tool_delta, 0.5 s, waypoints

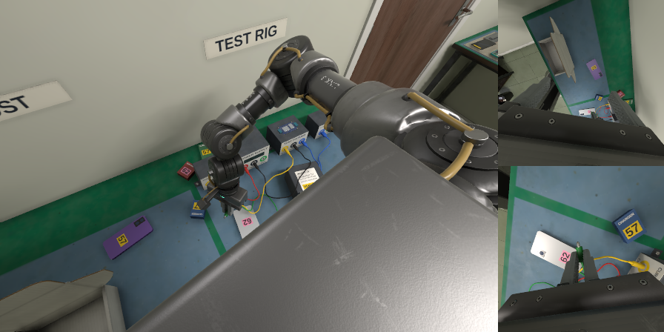R -67 678 275, -5 99 -15, -88 3 48, 11. L -485 290 94, 0 100 0, 4 0 100, 110. Base. Camera 771, 0 84 55, 100 0 0

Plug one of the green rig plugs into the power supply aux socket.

R402478484480491597489 L500500500
